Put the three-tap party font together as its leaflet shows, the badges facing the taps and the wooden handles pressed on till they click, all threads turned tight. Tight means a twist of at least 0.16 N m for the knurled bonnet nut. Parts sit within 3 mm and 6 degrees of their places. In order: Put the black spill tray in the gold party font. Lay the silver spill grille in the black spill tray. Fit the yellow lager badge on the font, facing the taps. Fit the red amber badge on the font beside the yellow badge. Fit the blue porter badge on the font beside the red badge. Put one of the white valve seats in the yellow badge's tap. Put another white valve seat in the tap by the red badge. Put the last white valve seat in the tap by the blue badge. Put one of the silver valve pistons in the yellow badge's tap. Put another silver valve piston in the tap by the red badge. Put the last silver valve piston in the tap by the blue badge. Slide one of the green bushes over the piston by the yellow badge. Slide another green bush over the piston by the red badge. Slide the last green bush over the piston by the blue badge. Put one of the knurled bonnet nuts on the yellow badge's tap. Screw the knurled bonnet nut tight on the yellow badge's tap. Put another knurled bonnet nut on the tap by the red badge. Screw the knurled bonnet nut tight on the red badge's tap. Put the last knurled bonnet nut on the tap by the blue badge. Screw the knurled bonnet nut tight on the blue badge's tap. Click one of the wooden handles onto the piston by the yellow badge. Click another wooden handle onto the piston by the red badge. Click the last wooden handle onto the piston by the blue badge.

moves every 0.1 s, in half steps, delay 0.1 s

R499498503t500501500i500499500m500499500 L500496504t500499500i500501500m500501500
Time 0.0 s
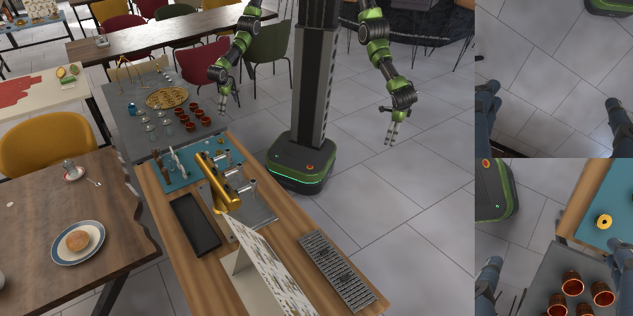C541 R468717603500600500447500415126t500425646i512574647m488574647e502630656 L657717519500600500553500585126t500575645i512426647m488426647e636623582

R510494488495506507500t500509500i500491500m500491500 L488500504496494502500t500491500i500509500m500509500
R525484466490516519500t500512500i500488500m500488500 L471508501493484504500t500488500i500512500m500512500
R551468446482530530500t500511500i500489500m500489500 L449516502488472506500t500489500i500511500m500511500
R576450438475542538500t500510499i500490499m500490499 L430520500484462508500t500489500i500511500m500511500
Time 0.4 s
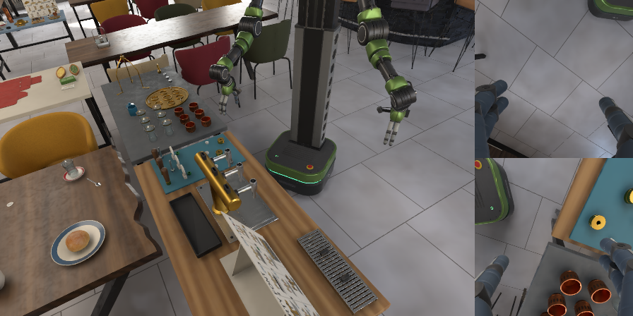C541 R470716599494600497442494418111t500435646i512563647m488563647e504631657 L654718519499600498549503587112t500565646i512436647m488436647e635624582

R596432443469550536500t500511500i500489500m500489500 L417522505483454511500t500489500i500511500m500511500
R609422459467552531500t500511500i500489500m500489500 L410520509486450512500t500489500i500511500m500511500
R616414480465552520500t500512500i500488500m500488500 L408518514489448513500t500489500i500511500m500511500
R617412500468548512500t500511500i500489500m500489500 L406514520491446514500t500489500i500511500m500511500
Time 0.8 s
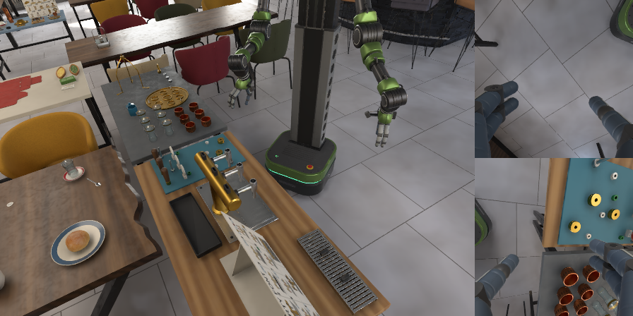C541 R485704589471594486426468440085t500448646i512551647m488551647e517640666 L640722519495599488524513596086t500552646i512449647m488449647e632629587

R615412517471546504500t500511500i500489500m500489500 L407512526494446514500t500489500i500511500m500511500
R612412529472542499500t500511500i500488500m500488500 L408508530498448517500t500489500i500511500m500511500
R609414540474540493500t500512500i500488500m500488500 L410506536502450517500t500489500i500512500m500512500
R607414550477536490500t500512500i500488500m500488500 L413502541507452517500t500488500i500512500m500512500
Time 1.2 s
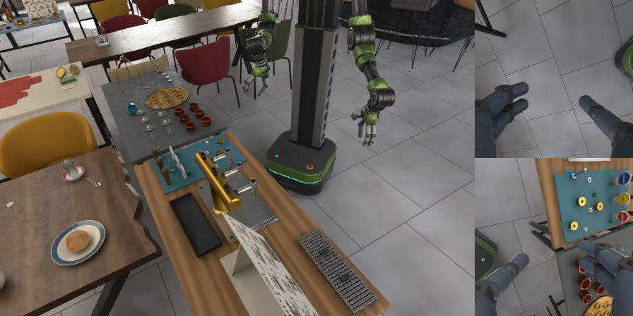C541 R504690591463590479415457468058t500461646i512537647m488537647e527646679 L624725523492598483492516598060t500539646i512462647m488462647e628634594

R599420556480532488500t500512500i500488500m500488500 L420498542508456516500t500488500i500512500m500512500
R589426557484528486500t500513500i500487500m500487500 L427496543510462515500t500487500i500513500m500513500
R570440551488522486500t500504500i500498500m500498500 L441494538509470513500t500496499i500503499m500503499
R552454543492516489500t500509497i500493498m500493498 L455494530508478511500t500488496i500510497m500510497
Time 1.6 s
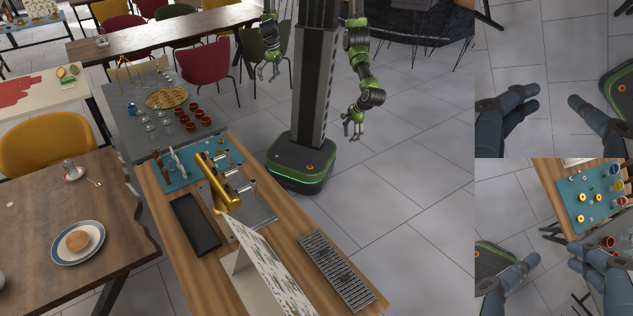C541 R521676600464590475409461489029t500476646i512523647m488523647e531648692 L611725529488598485466510594031t500524646i512476647m488476647e625638602

R533472528495510491500t500505500i500495500m500495500 L471496522506486508500t500496499i500503499m500503499
R517486516t500507498i500494499m500494499 Lt500489497i500508498m500508498
Rt500513495i500489497m500489497 Lt500501502i500500502m500500502
Rt500502500i500498500m500498500 Lt500497500i500503500m500503500
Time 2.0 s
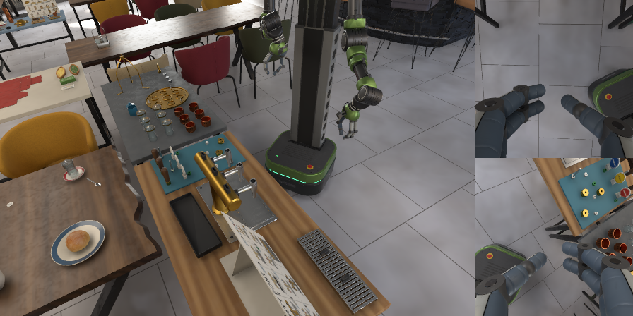C541 R527672604467591475406465496017t500483644i512518646m488518646e532649697 L606724532485598488459505591016t500516643i512482645m488482645e625640605

Rt500506498i500494498m500494498 Lt500491497i500508498m500508498
Rt500493504i500504502m500504502 Lt500503501i500499501m500499501
Rt500494502 Li500497501m500497501
hold
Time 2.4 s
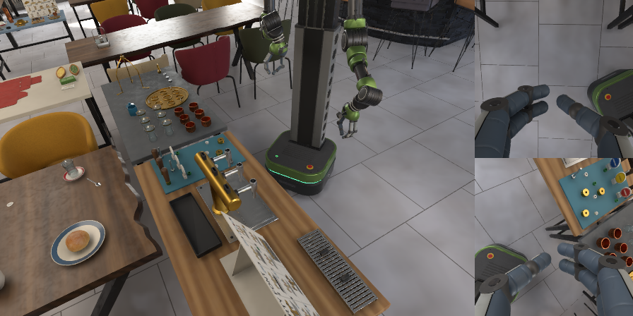C541 R527672604467591475406465496011t500486644i512514646m488514646e532649697 L606724532485598488459505591012t500514644i512485646m488485646e625640605

R498498505 L499496503
hold
R498498505
L500498504
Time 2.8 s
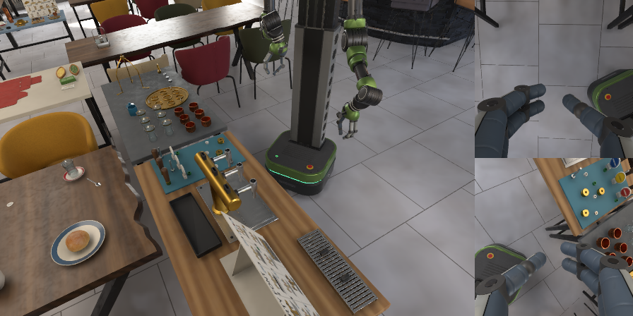C541 R527671604467591475406465496018t500482645i512517647m488517647e532649697 L606724532485598488459505591021t500520645i512481646m488481646e625640605

hold
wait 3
B503501500
B507502500
L498498501 B512504501
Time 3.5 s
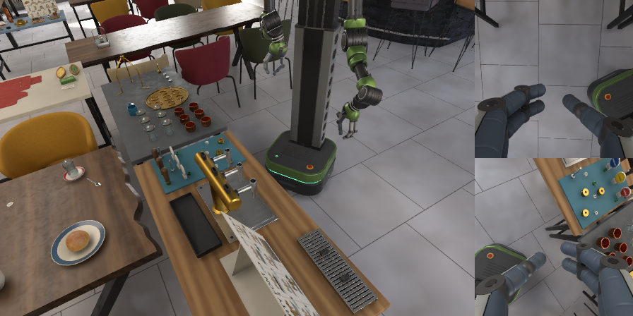C541 R526671604467591475406465496018t500482645i512517647m488517647e532649697 L606724532485598488459505591021t500520645i512481646m488481646e625640605

B517505501
B522507501
B527508501
B531509502
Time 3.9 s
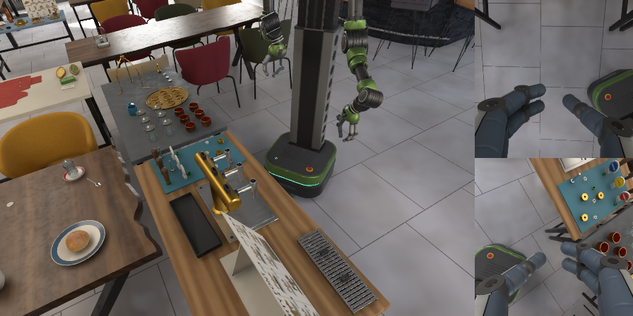C541 R525671597467591475406465496018t500482645i512517647m488517647e530649689 L605724525485598488458505591021t500520645i512481646m488481646e623640598

B535511502
B538512502
B542513502
B546514502
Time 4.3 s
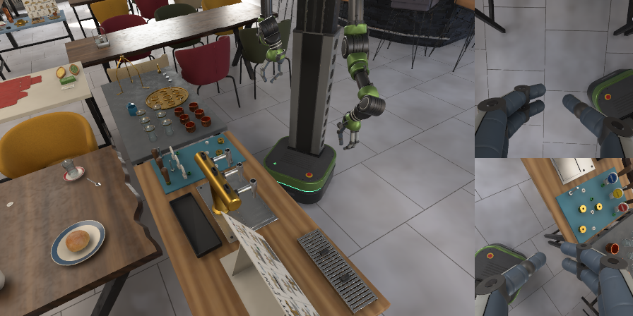C541 R521671584467591474406465495018t500482645i512517647m488517647e526649674 L602724513485598488458505591021t500520645i512481646m488481646e619640583

B549515502
B551515503
B554516503
B556517503
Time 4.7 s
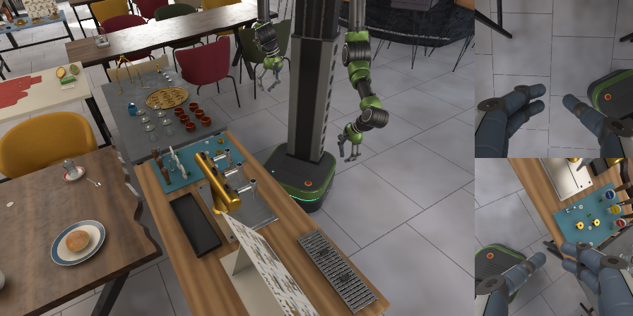C541 R516671560468591474406465494018t500482645i512517647m488517647e520649652 L597724489485598488457505590021t500520645i512481646m488481646e614640562

B557518503
B559518503
B560518503
B560518503
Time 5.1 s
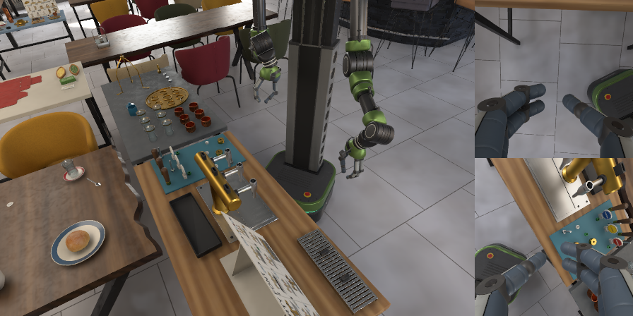C541 R511671537468591474407465494018t500482645i512517647m488517647e514649626 L593724467485598487456505590021t500520645i512481646m488481646e609640537

B560519503
B560519503
B559518503
B558517502
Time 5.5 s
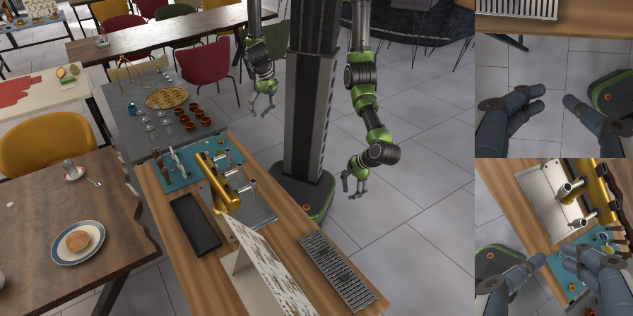C541 R505671506468591474407465493018t500482645i512517647m488517647e507649599 L587724437485598487456505589021t500520645i512481646m488481646e603640511

B557517502
B555517503
B552516503
B549515502
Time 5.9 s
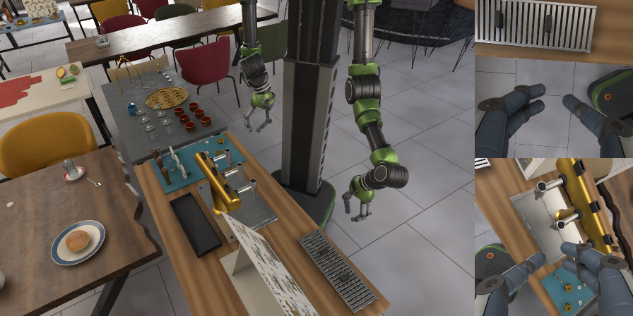C541 R499671480468591473407465492018t500482645i512517647m488517647e501649573 L582724412485598487455505589021t500520645i512481646m488481646e598640486

B547515502
B544514503
B540512502
B536511502
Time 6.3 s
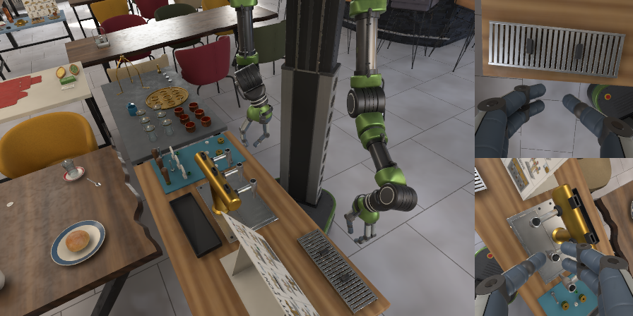C541 R496671459468591473407465491018t500482645i512517647m488517647e497649552 L579724391485598487454505589021t500520645i512481646m488481646e594640465

B532510502
B528508501
B524507501
B519506501
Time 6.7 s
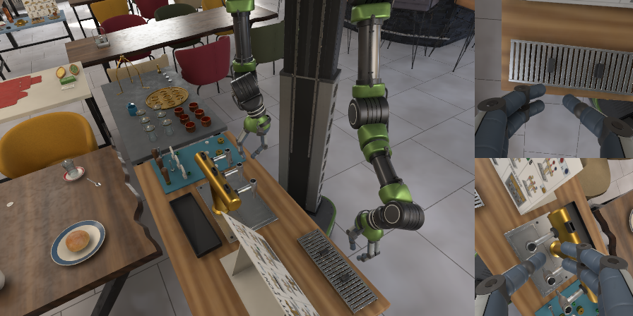C541 R493671444469591473407465491018t500482645i512517647m488517647e493649537 L576724376485598487454505589021t500520645i512481646m488481646e591640451

B514504501
B509503500
hold
hold
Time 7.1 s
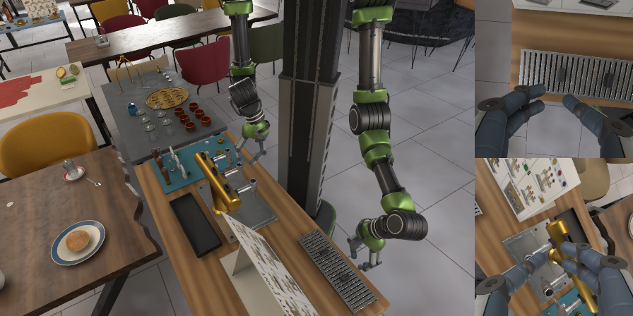C541 R491671437469591473407465491018t500482645i512517647m488517647e492649530 L575724370485598487454505588021t500520645i512481646m488481646e590640444

hold
hold
hold
hold
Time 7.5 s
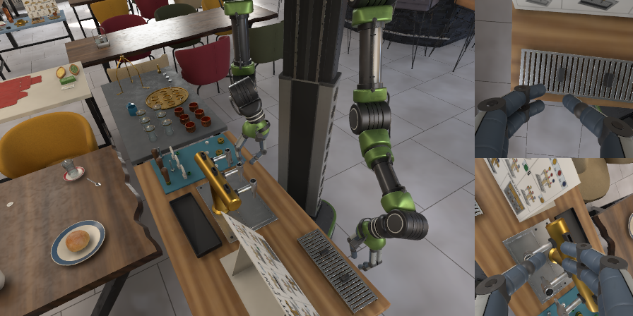C541 R492671437469591473407465491018t500482645i512517647m488517647e492649530 L575724370485598487454505588021t500520645i512481646m488481646e590640444

R498502501 L498502501
R499512503e500512500 L499512503e500512500
R500528504e500530500 L500528504e500530500
R500546504e500546500 L500544504e501544497
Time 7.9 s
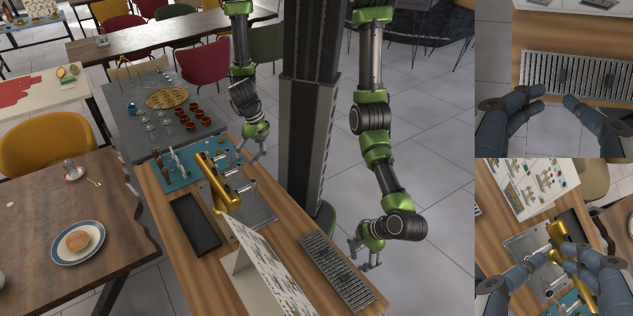C541 R491672437469591473407465491018t500482645i512517647m488517647e492649530 L575725370485598487454505588021t500520645i512481646m488481646e589640443

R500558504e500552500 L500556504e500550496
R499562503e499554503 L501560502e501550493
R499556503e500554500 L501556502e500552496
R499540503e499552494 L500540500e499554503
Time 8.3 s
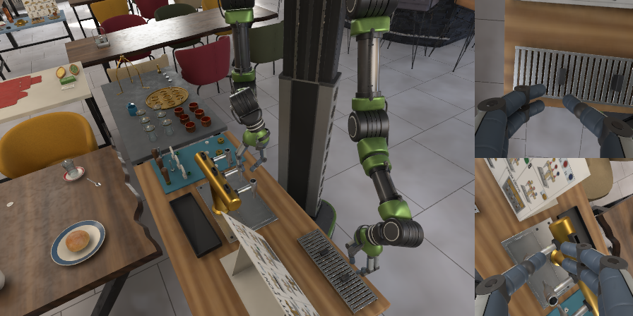C541 R491681437469591473407465491018t500482645i512517647m488517647e492657530 L575734370485598487454505588021t500520645i512481646m488481646e590648443

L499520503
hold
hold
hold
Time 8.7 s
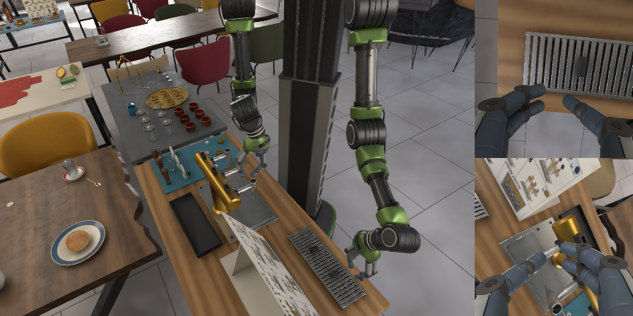C541 R491686437469591473407465491018t500482645i512517647m488517647e492664530 L575739370485598487454505588021t500520645i512481646m488481646e590655444

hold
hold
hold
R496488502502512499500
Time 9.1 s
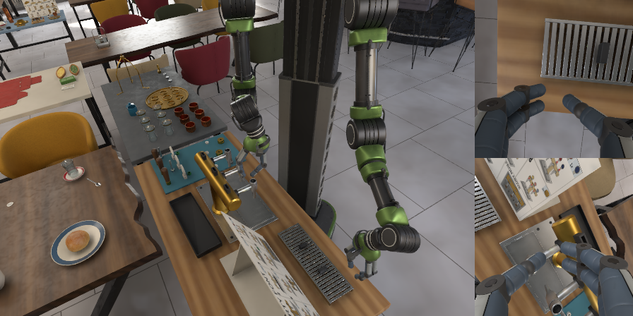C541 R491686437469591473407465491018t500482645i512517647m488517647e492664530 L575739370485598487454505588021t500520645i512481646m488481646e590655444

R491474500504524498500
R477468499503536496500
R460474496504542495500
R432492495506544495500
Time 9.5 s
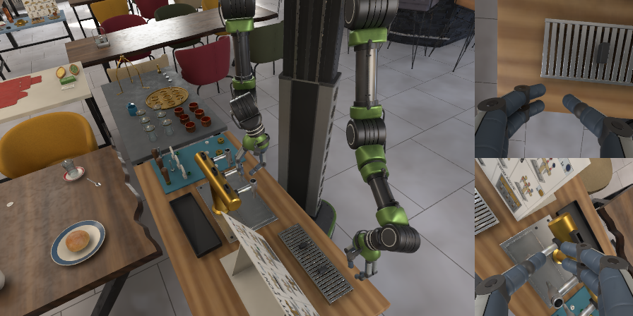C541 R490683437467592478406466500018t500482645i512517647m488517647e492664527 L575739370485598487454505588021t500520645i512481646m488481646e590655444

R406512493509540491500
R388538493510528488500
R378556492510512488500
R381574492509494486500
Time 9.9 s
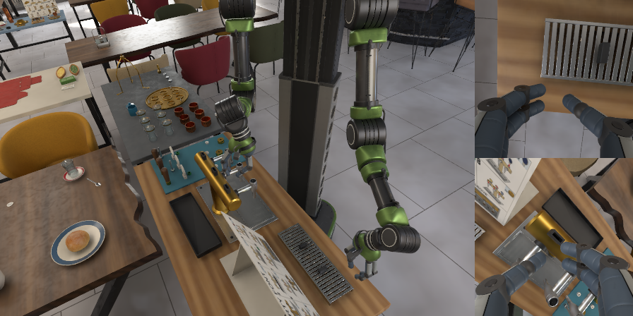C541 R476684436468594490407470520018t500482645i512517647m488517647e490663523 L575739370485598487454505588021t500520645i512481646m488481646e590655444

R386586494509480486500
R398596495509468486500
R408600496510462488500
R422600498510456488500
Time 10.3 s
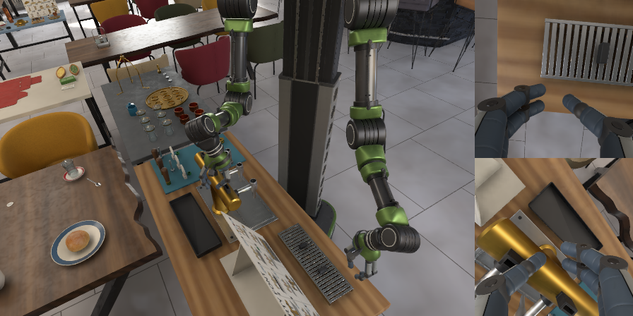C541 R457698434476597493403477511018t500482645i512517647m488517647e484662518 L575739370485598487454505588021t500520645i512481646m488481646e590655444

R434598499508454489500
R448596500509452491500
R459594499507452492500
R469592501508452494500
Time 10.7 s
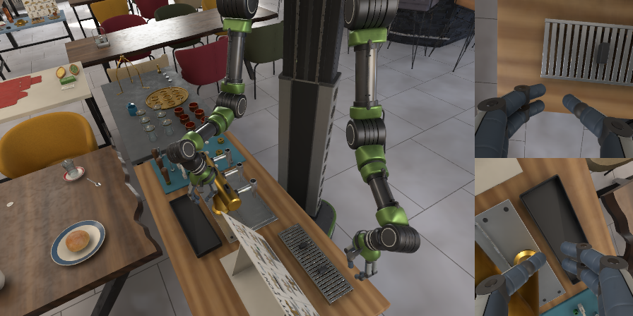C541 R445716433485599494403484485018t500482645i512517647m488517647e478659510 L575739370485598487454505588021t500520645i512481646m488481646e590655444

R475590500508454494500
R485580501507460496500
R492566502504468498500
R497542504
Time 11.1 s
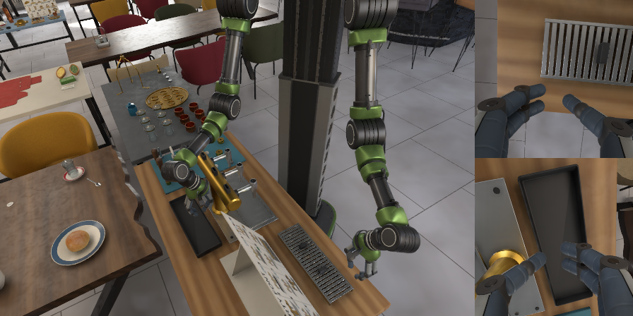C541 R440731433490599495410489459018t500482645i512517647m488517647e472655502 L575739370485598487454505588021t500520645i512481646m488481646e590655444

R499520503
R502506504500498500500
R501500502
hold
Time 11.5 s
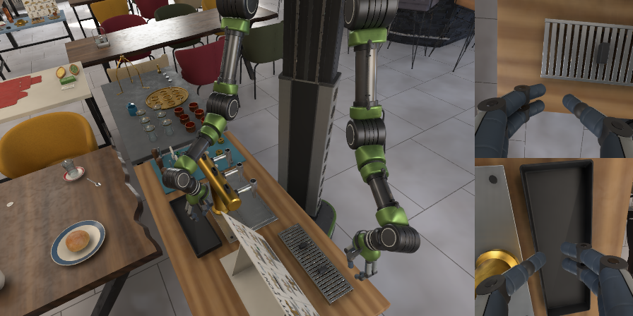C541 R440737433491599495413489451018t500482645i512517647m488517647e471653499 L575739370485598487454505588021t500520645i512481646m488481646e590655444

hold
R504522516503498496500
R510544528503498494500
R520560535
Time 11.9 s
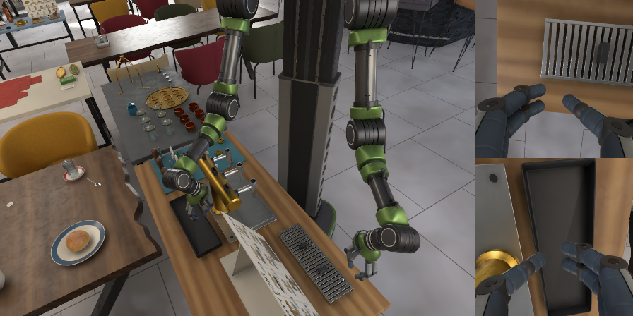C541 R440737433491600495413490451018t500482645i512517647m488517647e470653499 L575739370485598487454505588021t500520645i512481646m488481646e590655444

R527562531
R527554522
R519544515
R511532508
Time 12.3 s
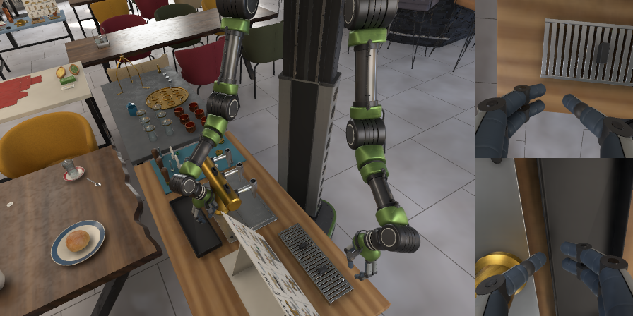C541 R445749438494600497413493450018t500482645i512517647m488517647e471654499 L575739370485598487454505588021t500520645i512481646m488481646e590655444

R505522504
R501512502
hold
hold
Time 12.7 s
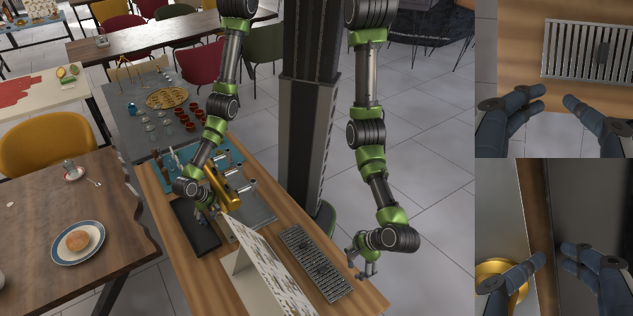C541 R445753439494600497413493450018t500482645i512517647m488517647e470653498 L575739370485598487454505588021t500520645i512481646m488481646e590655444

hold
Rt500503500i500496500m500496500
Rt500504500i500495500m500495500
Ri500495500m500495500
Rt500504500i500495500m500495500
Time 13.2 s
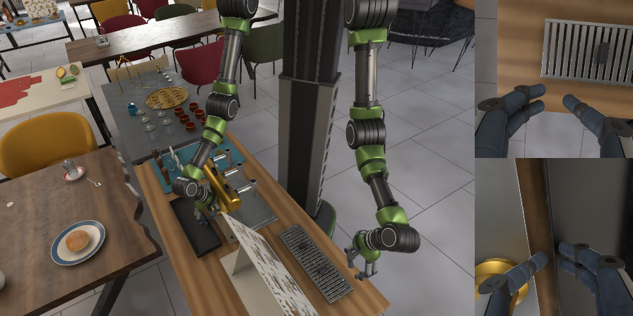C541 R445753439494600497413493450012t500484645i512514647m488514647e470653498 L575739370485598487454505588021t500520645i512481646m488481646e590655444

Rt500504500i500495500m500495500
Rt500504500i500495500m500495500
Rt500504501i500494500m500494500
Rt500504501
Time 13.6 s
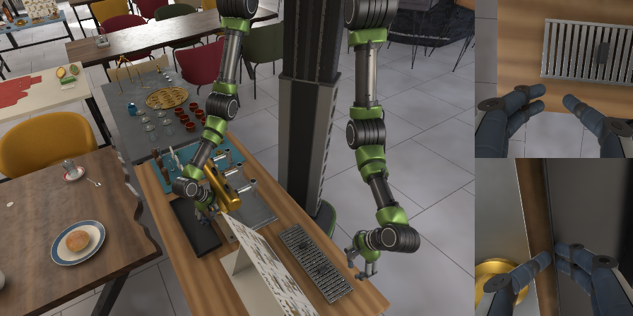C541 R445753439494600497413493451002t500489645i512508647m488508647e470653498 L575739370485598487454505588021t500520645i512481646m488481646e590655444

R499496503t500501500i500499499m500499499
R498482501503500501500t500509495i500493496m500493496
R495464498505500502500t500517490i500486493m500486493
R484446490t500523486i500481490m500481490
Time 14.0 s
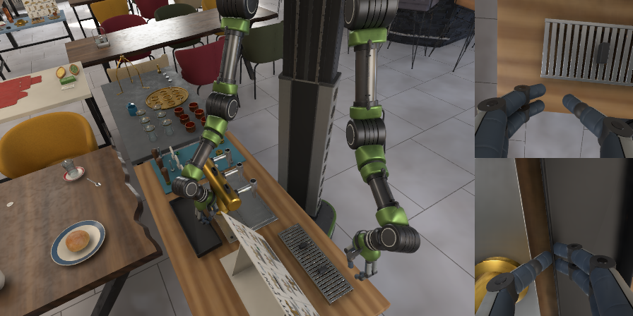C541 R445752439493600497413493451000t500490646i512507647m488507647e470653498 L575739370485598487454505588021t500520645i512481646m488481646e590655444

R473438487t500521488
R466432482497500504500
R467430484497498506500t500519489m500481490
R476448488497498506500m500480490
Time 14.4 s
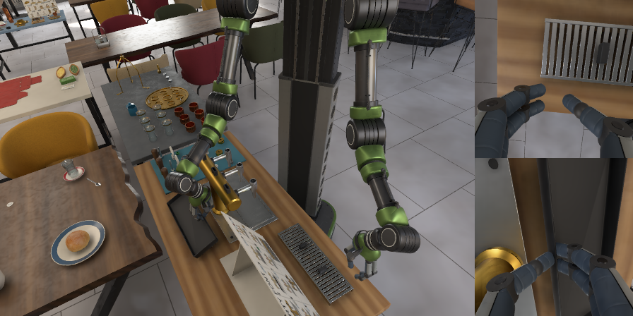C541 R441741436492600498414492450000t500493644i512507647m488507647e470653498 L575739370485598487454505588021t500520645i512481646m488481646e590655444

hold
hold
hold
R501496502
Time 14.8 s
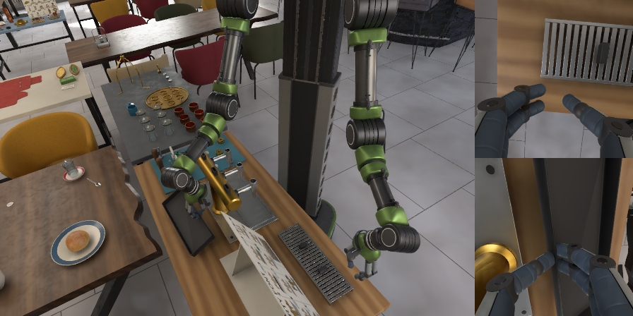C541 R438737435490599497414490450000t500493643i512507647m488508647e470653499 L575739370485598487454505588021t500520645i512481646m488481646e590655444

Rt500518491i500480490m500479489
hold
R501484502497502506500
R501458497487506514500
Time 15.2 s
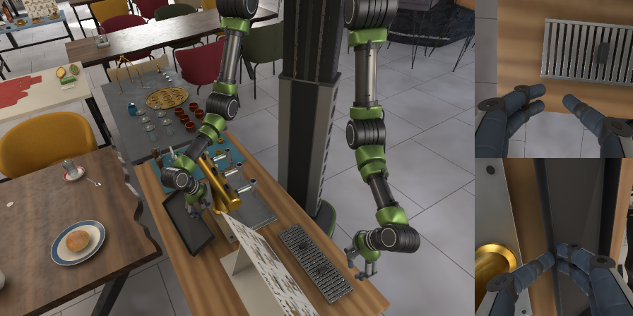C541 R438736435490599497414490450000t500493643i512507647m488508647e470653499 L575739370485598487454505588021t500520645i512481646m488481646e590655444

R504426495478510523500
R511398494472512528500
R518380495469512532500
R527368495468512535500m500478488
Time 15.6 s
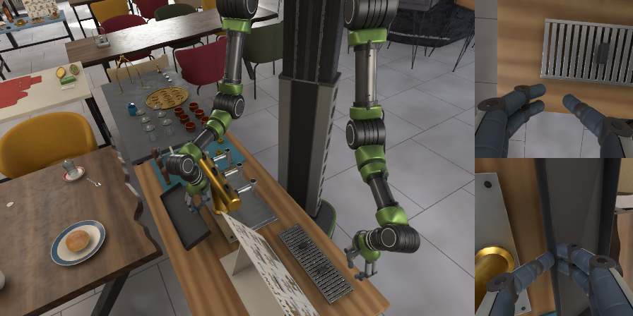C541 R439724433477596486414473457000t500493644i512507647m488507647e476658508 L575739370485598487454505588021t500520645i512481646m488481646e590655444

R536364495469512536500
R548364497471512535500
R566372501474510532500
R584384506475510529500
